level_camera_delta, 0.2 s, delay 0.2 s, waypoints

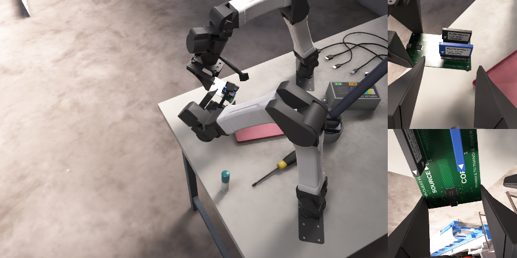R 17 762 801, -32 94 13, -43 -2 -90, 69. L 58 755 718, 23 39 89, 79 46 -41, 68. Camera 894, -5 79 61, 100 6 0

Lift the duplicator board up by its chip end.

R503495512500498501490 L503501509516503527500
